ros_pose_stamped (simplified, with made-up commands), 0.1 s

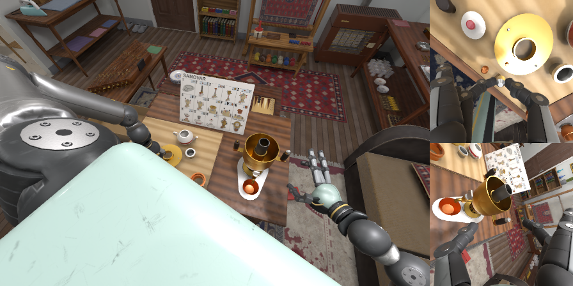R 452 -75 305, 51 73 -45, 61 6 79, 81, tips 0 -53 145, 23 102 130, 0 46 146, -23 102 129. L 249 490 113, 1 -1 -100, 89 -46 1, 12, tips 0 14 144, 23 -89 140, 0 -15 146, -23 -83 143. Base. Head 35 58. Camera 105 37 872, 43 30 -85, 57 -82 0
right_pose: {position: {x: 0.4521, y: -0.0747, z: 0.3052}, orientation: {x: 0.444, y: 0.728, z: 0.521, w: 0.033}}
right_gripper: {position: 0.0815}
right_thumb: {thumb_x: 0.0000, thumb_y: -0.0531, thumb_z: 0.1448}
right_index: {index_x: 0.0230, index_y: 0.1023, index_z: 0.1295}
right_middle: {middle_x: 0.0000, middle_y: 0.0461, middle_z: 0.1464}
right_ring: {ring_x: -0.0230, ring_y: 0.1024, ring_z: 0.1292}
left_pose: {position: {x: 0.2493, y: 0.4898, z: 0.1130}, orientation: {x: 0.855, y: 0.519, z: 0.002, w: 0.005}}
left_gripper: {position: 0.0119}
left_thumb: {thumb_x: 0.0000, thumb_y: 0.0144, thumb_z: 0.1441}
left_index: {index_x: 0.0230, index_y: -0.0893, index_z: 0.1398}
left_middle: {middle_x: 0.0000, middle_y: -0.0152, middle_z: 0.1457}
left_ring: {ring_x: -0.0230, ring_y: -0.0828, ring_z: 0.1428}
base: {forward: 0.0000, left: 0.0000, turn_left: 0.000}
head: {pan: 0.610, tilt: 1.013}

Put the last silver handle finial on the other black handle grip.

right_pose: {position: {x: 0.4663, y: -0.0683, z: 0.3025}, orientation: {x: 0.322, y: 0.827, z: 0.449, w: 0.109}}
right_gripper: {position: 0.0732}
right_thumb: {thumb_x: 0.0000, thumb_y: -0.0491, thumb_z: 0.1448}
right_index: {index_x: 0.0230, index_y: 0.1015, index_z: 0.1298}
right_middle: {middle_x: 0.0000, middle_y: 0.0411, middle_z: 0.1464}
right_ring: {ring_x: -0.0230, ring_y: 0.1032, ring_z: 0.1287}
left_pose: {position: {x: 0.2863, y: 0.4455, z: 0.1359}, orientation: {x: 0.829, y: 0.559, z: -0.001, w: 0.005}}
left_gripper: {position: 0.0001}
left_thumb: {thumb_x: 0.0000, thumb_y: 0.0004, thumb_z: 0.1378}
left_index: {index_x: 0.0230, index_y: -0.0884, index_z: 0.1408}
left_middle: {middle_x: 0.0000, middle_y: 0.0068, middle_z: 0.1352}
left_ring: {ring_x: -0.0230, ring_y: -0.0778, ring_z: 0.1448}
base: {forward: -0.0001, left: 0.0000, turn_left: 0.000}
